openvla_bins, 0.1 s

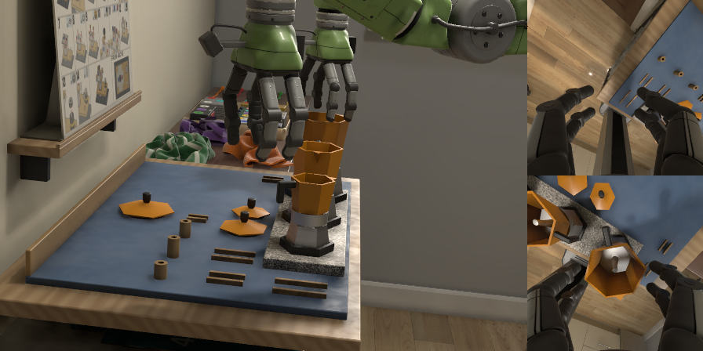R 113 -127 1613, -7 96 27, -43 -27 86, 97, tips 19 -56 146, 18 56 146, -18 56 147, -18 -56 147. L -4 -42 1077, -8 96 26, -48 -27 84, 61, tips 18 38 146, 18 -38 147, -18 -38 147, -18 38 147. Base. Camera 1329, 8 -96 -26

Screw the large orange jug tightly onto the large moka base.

128 133 129 128 128 128 188 128 130 128 128 125 128 128 125 128 128 130 128 128 128 128 128 128 128 122 128 128 128 128 128 128 128 128 128 128 128 128 128 128 128
